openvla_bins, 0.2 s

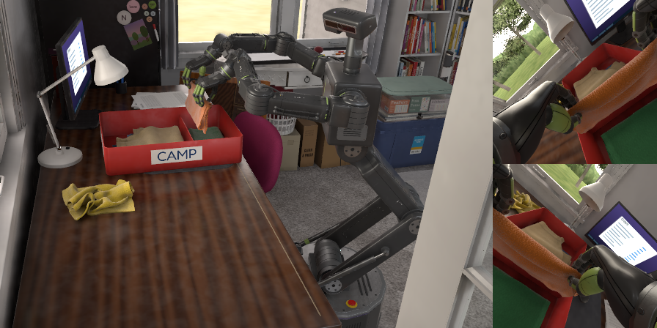R -227 -334 2192, -21 90 38, -90 -2 -43, 6, tips 16 41 122, 20 62 125, 4 61 125, -13 57 122, -28 58 109. L -166 -242 2020, -21 89 41, 96 10 26, 8, tips 16 -39 122, 21 -61 125, 4 -62 124, -13 -58 121, -27 -59 109. Base. Camera 956, 5 -89 -45

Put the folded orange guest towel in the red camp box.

126 147 137 129 128 127 0 128 128 128 128 128 128 128 128 128 128 128 128 128 128 128 126 148 137 128 128 128 0 128 128 128 128 128 128 128 128 128 128 128 128 128 128 128 128 128 128
